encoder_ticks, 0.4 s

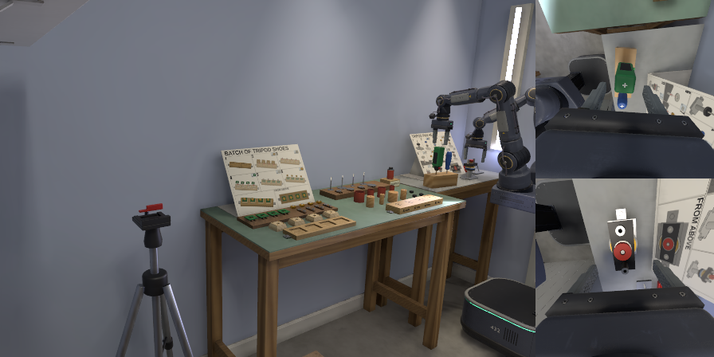R joints -13 28 6 103 -27 58 -57, 439 -122 119, 0 0 -100, 100 2 0, 100. L joints -7 8 -6 93 -19 80 -95, 417 285 254, 0 0 -100, 99 -16 0, 67. Torso joints 515. Base. Camera -902 2296 548, 81 -54 -23, -55 -84 2
1905,2371,2120,3220,1746,2707,1404,100,1967,2145,1979,3102,1826,2959,972,67,515,0,0,2048

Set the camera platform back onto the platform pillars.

1904,2361,2124,3212,1752,2726,1398,110,1967,2144,1979,3102,1826,2958,972,67,515,0,0,2048
